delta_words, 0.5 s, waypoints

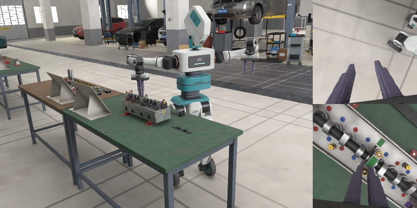R -144 574 2052, 0 100 0, 94 0 -34, 12. L 717 491 2185, 0 100 0, -91 0 42, 44. Base. Camera 763, -1 30 95, 100 5 0

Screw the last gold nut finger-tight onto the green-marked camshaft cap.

R left 1 cw 49 close 12 L right 0 B500500500
